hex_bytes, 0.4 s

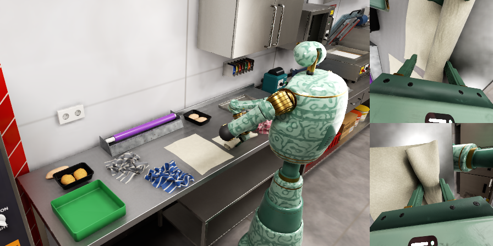R 440 1072 1806, 37 83 -42, 56 -56 -61, 40. L 350 1071 1726, -37 84 40, 56 55 -62, 70. Base. Camera 1105, 1 48 88, 100 -3 0

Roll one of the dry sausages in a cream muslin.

8057FF8027FB8127F1A797FD8128008028067F46AE800800800
